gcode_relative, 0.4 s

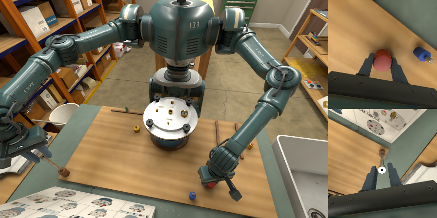R 612 -404 182, 0 0 -100, 63 -77 0, 26. L 553 194 35, 0 1 -100, 33 -94 -1, 40. Base. Camera 774 51 676, -67 -12 -74, -16 99 -1

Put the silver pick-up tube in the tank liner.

T1 G91 G1 X-0.4 Y0.6 Z-0.6 A0.0 B0.0 C0.0 S11.4
T2 G91 G1 X0.0 Y0.0 Z0.0 A0.0 B0.0 C0.0 S35.2
